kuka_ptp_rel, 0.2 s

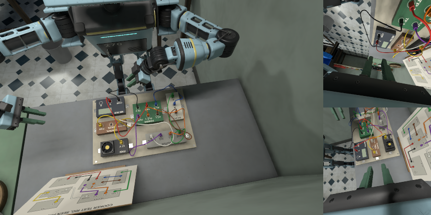R joints 136 62 -93 82 -51 90 -64, 529 -333 295, 0 57 -82, 100 -1 0, 25. L joints 122 45 -87 132 99 -47 -4, 368 15 218, 0 -71 -71, 100 0 0, 25. Torso joints 396. Base. Camera 838 93 932, -40 7 -91, 16 99 0

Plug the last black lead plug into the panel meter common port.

END
